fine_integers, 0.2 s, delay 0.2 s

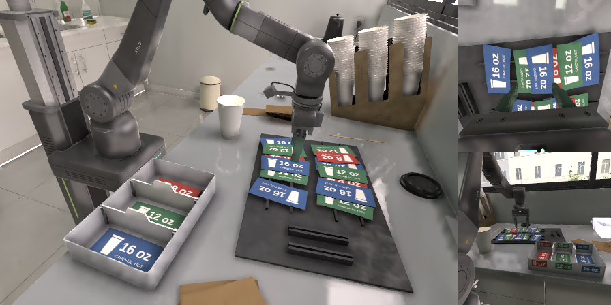R 641 -19 87, 0 0 -100, -9 100 0, 72. Base. Camera 630 -626 448, -22 80 -55, 96 29 4
64087,-1939,8657,1426,-31351,-24,7153,0,0,0

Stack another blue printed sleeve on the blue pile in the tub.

67285,393,4403,1633,-31367,-65,7453,-4,-19,-1
